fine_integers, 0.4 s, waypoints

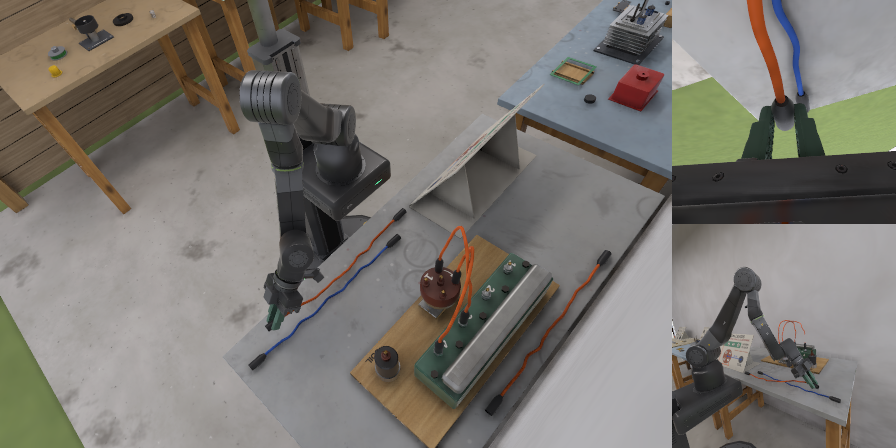R 325 -492 932, 3 -60 -80, 98 -13 14, 19. Base. Camera 873 -585 1976, -50 32 -80, 68 72 -14
32463,-49211,93244,19790,16461,-5135,1864,0,0,0

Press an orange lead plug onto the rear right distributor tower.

35332,-45113,101305,22955,12187,-2395,0,13,17,-1
